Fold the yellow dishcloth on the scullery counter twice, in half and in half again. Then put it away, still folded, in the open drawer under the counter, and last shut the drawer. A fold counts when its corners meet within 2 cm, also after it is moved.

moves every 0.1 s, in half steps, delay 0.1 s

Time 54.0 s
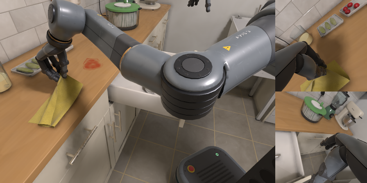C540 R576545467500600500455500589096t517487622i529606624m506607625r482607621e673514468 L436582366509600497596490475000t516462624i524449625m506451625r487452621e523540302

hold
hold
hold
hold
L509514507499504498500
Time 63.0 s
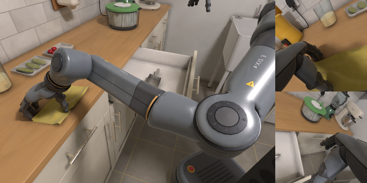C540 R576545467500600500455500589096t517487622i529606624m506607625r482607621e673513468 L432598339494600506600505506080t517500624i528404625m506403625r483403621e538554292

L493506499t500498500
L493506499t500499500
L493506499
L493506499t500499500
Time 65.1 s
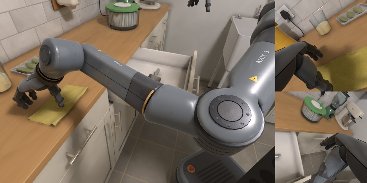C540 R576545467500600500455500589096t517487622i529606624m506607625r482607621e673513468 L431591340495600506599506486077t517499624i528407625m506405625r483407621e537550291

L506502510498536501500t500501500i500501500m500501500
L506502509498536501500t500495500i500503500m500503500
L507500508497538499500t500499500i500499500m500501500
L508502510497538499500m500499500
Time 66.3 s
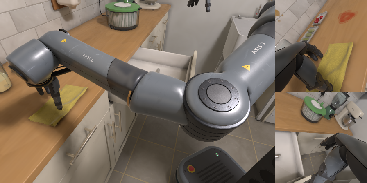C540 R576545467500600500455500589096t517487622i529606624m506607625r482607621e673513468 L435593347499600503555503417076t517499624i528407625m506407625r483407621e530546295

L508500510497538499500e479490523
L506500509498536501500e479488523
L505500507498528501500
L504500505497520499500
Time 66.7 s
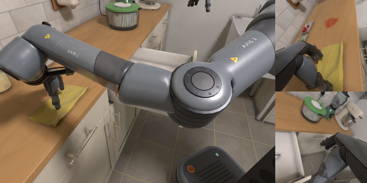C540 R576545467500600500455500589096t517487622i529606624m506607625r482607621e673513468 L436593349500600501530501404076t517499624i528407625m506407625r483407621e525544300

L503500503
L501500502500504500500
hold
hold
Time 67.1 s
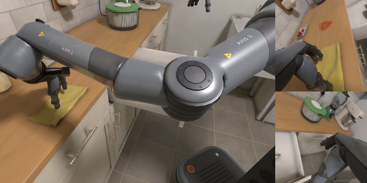C540 R576545467500600500455500589096t517487622i529606624m506607625r482607621e673513468 L437593350500600500520500402076t517499624i528407625m506407625r483407621e524543303

L502504499
L502520499
L502538499
L502544499
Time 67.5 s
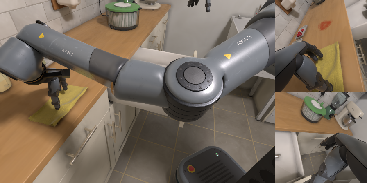C540 R576545467500600500455500589096t517487622i529606624m506607625r482607621e673513468 L437595350500600500520500402076t517499624i528407625m506407625r483407621e524544303

L503540501
L504532499
L503528497499498498500
L503524497499488496500m500498501
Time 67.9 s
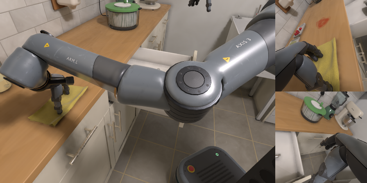C540 R577545467500600500455500589096t517487622i529606624m506607625r482607621e673513468 L438600350498600500520500402078t515501623i528407625m506408624r483407621e524547304

L504522499500476496500t502497500
L506522498500468496500t503497500
L506522500499462496500
L504520499499448496500t504497501
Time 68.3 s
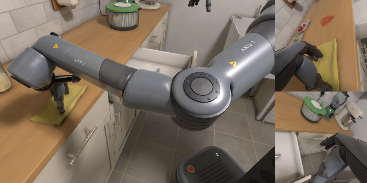C540 R577545467500600500455500589096t517487622i529606624m506607625r482607621e673513468 L438599351499600500534501406078t514501623i528407625m506407624r483407621e527547300

L501520497499436496500t504497501
L501520497501430497500t504497501i500501500
L503520497501428497500m500500502
L504520499500430496500t504497501
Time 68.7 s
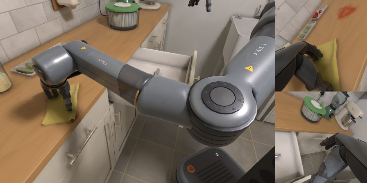C540 R577545467500600500455500589096t517487622i529606624m506607625r482607621e673513468 L439599351499600500570501429077t516500623i528407625m506406624r483407621e533547292

L504520499501430497500m500502501
L501522497501428497500
L502522499501430497500m500503501
L504520499499442498500m500503501
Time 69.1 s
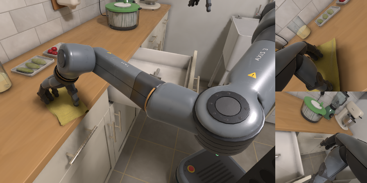C540 R577545467500600500455500589096t517487622i529606624m506607625r482607621e673513468 L439599351499600500596501472076t517499624i528408624m506405625r483407621e536551292

L504520499499454498500
L504520500501464497500t502499500
L505518502501470497500m500503500
L504518500499480496500
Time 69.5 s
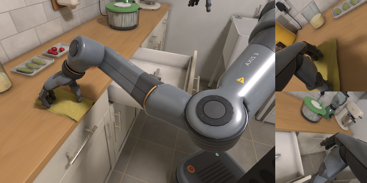C540 R577545467500600500455500589096t517487622i529606624m506607625r482607621e673513468 L440599352498600500600501507076t517499624i528408624m506406625r483407621e535555296

L502514499
L501500497
L501486497
L501472497t499501500m500502500
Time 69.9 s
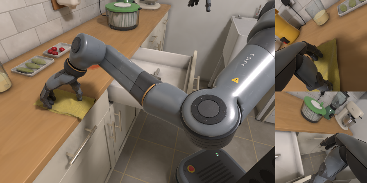C540 R576545467500600500455500589096t517487622i529606624m506607625r482607621e673513468 L440599352500600499599501515075t519498624i528408625m506407625r483407621e534556297

L502464499t498501500m500499500
L502476499
hold
hold
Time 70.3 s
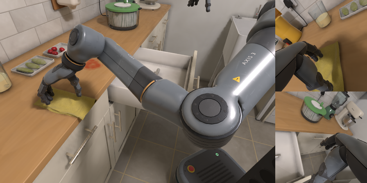C540 R576545467500600500455500589096t517487622i529606624m506607625r482607621e673513468 L441593351500600499599500515075t517499624i528408625m506408625r483407621e534554297

hold
L500512500
L501528502
L501540502
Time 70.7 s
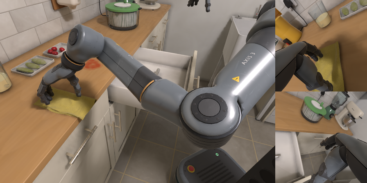C540 R576545467500600500455500589096t517487622i529606624m506607625r482607621e673513468 L440595352500600499599500515076t517499624i528408625m506408625r483407621e534555297

L500542500
L499534498
L504530499m500498500
L505526496
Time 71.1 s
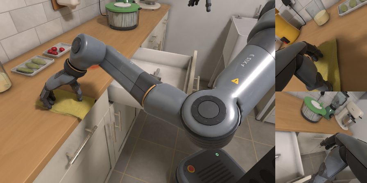C540 R577545467500600500455500589096t517487622i529606624m506607625r482607621e673513468 L440599352499600500599501515076t517500624i528408625m506408624r483407621e534557298

L510524494
L512520493m500500501
L510518494t500502500
L507506495500500500500
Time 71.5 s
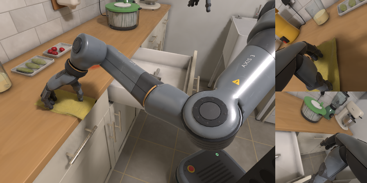C540 R576545468500600500455500589096t517487622i529606624m506607625r482607621e673513468 L442599352500600500599500515075t517498624i528408625m506405624r483407621e535557297

L505492496t500503500m500503501
L501478497
L499466498t500500499
L502470499t500499500
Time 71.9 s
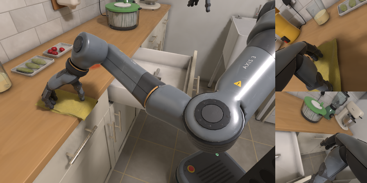C540 R576545467500600500455500589096t517487622i529606624m506607625r482607621e673513468 L442597351500600500599500515077t517501624i528408625m506407625r483407621e536557296

L503484501
hold
hold
hold
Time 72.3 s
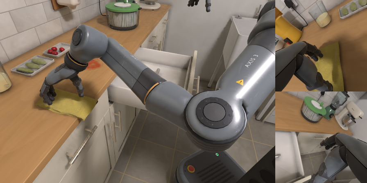C540 R576545467500600500455500589096t517487622i529606624m506607625r482607621e673513468 L443593351500600500599500515076t517500624i528408625m506407625r483407621e535556296

L509496496501504508500t500495500i499507500m500505500r500505500
L520492490501508519500t500489500i499512500m500511500r501510500
L528490484502510527500t500489500i499513500m500512500r501511500
L535490484504512531500t500489500i499512500m500512500r501511500
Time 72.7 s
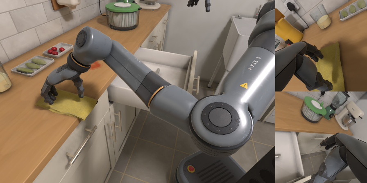C540 R576545468500600500455500589096t517487622i529606624m506607625r482607621e673513468 L444593350493600500599507512066t517495624i527414625m506412625r484412621e539557293

L538492481504512533500t500490500i500505500m500506499r501510500
L539496480504514533500i500504500m500506499r500505500
L541500479504514533500t500499500i500502500m500502500r500504500e587518470
L542502477504512533500t500501500m500502500
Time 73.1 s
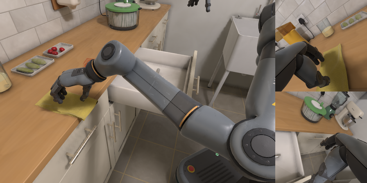C540 R576545467500600500455500589096t517487622i529606624m506607625r482607621e673513468 L451590346470595504595530503042t517483624i526424625m506424624r485424621e555561284

L542502477503512533500t500499500
L540504477503514533500t500494499i500503500m500501500
L537510479504514533500t500499500i500501500
L531514481504514533500t500499500i500499500
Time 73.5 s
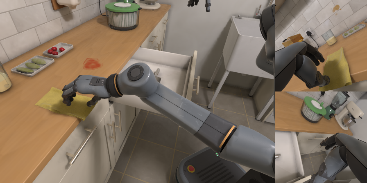C540 R576545467500600500455500589096t517487622i529606624m506607625r482607621e673513468 L459590341448585510585553495039t517481624i526427625m506425624r485426621e576567282

L525522486503512533500
L517530489503512533500i500499500
L512542493504514533500
L509552496504514531500
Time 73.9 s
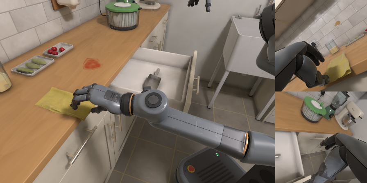C540 R576545467500600500455500589096t517487622i529606624m506607625r482607621e673513468 L464593338430569517569572489038t517480624i526426625m506426625r485426621e597582299

L505550502503512529500e509544630
L497540503502510527500e489522575
L484522504502506516500e477512529
L473510507500502506500e470508501
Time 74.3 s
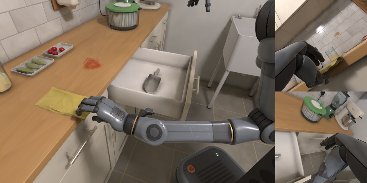C540 R576545468500600500455500589096t517487622i529606624m506607625r482607621e673513468 L465602338419552526550585484038t517480624i526426625m506426625r485426621e601593326

L467502509e470506488
L468500513e471502488
L480500508
hold
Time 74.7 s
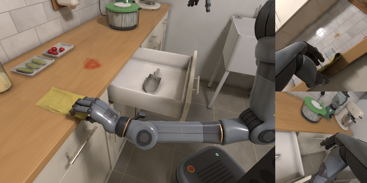C540 R576545467500600500455500589096t517487622i529606624m506607625r482607621e673513468 L459604340418550527547587484038t517480624i526426625m506426625r485426621e594594325

hold
hold
hold
hold
hold
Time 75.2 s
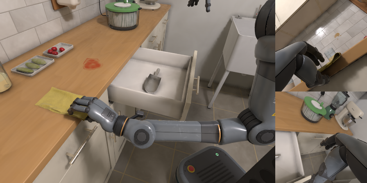C540 R576545467500600500455500589096t517487622i529606624m506607625r482607621e673513468 L458604341418550527548586484038t517480624i526426625m506426625r485426621e594594325

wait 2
Lt500495500i500505500m500505500r500506500
L503496501
Lt500495500i500505500m500505500r501506500e504498488
L502494499t500495500i500505500m500505500r501506500
L502494499t500495500i500505500m500505500r501506500
